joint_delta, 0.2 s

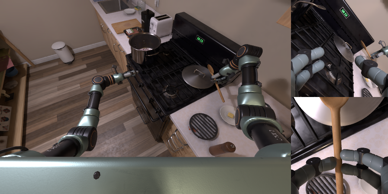R joints 41 30 63 30 -103 75, 598 -460 1088, 8 10 -99, 5 -99 -10, 5, tips 0 -13 129, 12 9 130, -12 9 131. L joints 23 4 68 85 -62 51, 660 70 1112, 50 -86 -13, -55 -43 71, 48, tips 0 33 145, 12 -32 146, -12 -32 147. Torso joints 901. Base. Head 0 57. Camera 126 -2 1649, 54 0 -84, 0 -100 0

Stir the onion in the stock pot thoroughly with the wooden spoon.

R517437510473509635495t500506497i500495498m500496498 L501495484524505472499t500500500i500500500m500500500 B500500500
